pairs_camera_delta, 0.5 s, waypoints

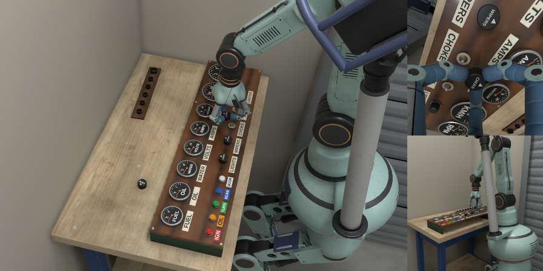R 67 -55 1352, -3 64 77, -97 -20 12, 20, tips 0 -18 132, 16 9 131, -14 10 131. Camera 1084, 5 -65 -75

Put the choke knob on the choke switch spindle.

position x=+21 y=+8 z=+7 rotation rx=-0.3 ry=+3.5 rz=+2.9 grip=-15 thumb thumb_x=+0 thumb_y=+20 thumb_z=-16 index index_x=-26 index_y=-15 index_z=-26 middle middle_x=+26 middle_y=-16 middle_z=-26
